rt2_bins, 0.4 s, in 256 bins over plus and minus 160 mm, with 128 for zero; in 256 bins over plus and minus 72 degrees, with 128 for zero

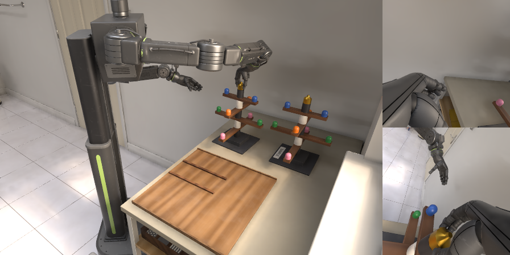R 563 12 303, 0 -1 -100, -34 94 0, 25, tips 12 20 105, 20 57 106, 5 57 105, -8 34 55, -18 33 50. L 370 260 200, 61 -61 -51, -63 -76 16, 81, tips 13 10 103, 18 -89 104, 3 -90 105, -11 -90 102, -24 -88 86. Base. Camera 257 -1151 742, 5 87 -49, 100 -6 -1

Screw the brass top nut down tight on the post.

0 128 128 128 127 128 50 230 128 133 127 128 124 128 128 125 128 128 128 127 128 128 127 128 128 128 128 128 128 0 128 128 128 128 128 128 128 128 128 128 128 128 128 128 128 128 128 128
